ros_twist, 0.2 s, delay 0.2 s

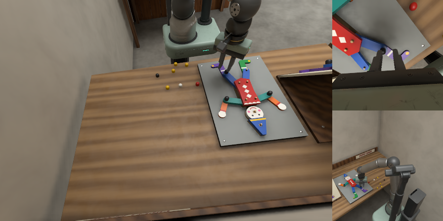R 414 112 63, 0 0 -100, -65 -76 0, 25. Camera 852 -127 517, -51 -3 -86, 10 99 -9

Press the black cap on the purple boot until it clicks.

twist: {linear: {x: 0.002, y: -0.003, z: -0.040}, angular: {x: 0.00, y: 0.00, z: 0.00}}
gripper: {position: 0.025}
